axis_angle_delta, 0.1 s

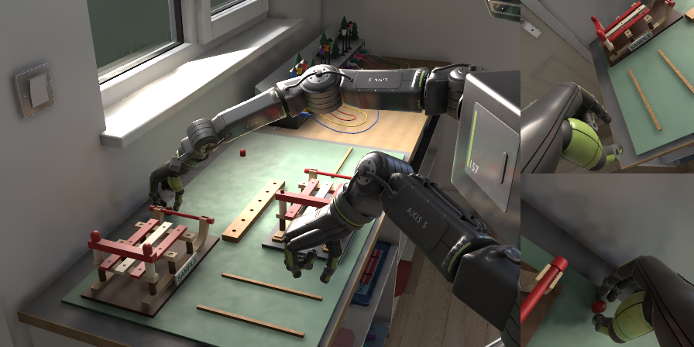R 695 -404 33, 0 0 -100, 87 -49 0, 24, tips 15 27 124, 23 67 125, 6 66 125, -10 40 66, -21 39 60. L 442 119 186, 0 0 -100, -91 41 0, 17, tips 15 -24 124, 15 -70 126, 6 -44 74, -10 -40 66, -21 -40 59. Base. Camera 602 870 763, -10 -88 -46, -99 12 -2

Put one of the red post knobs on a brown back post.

right position: 0.0 0.1 -1.0; gripper: 1.7; thumb: 0.0 0.4 0.0; index: 0.0 -0.4 0.0; middle: 0.0 -0.5 0.0; ring: 0.0 0.0 0.0; little: -0.1 0.0 -0.1
left position: 0.0 0.0 0.0; gripper: 1.8; thumb: 0.0 0.0 0.0; index: 0.0 0.0 0.0; middle: 0.0 0.0 0.0; ring: 0.0 -0.1 0.0; little: 0.0 0.0 0.0
base: 0.0 0.0 0.0
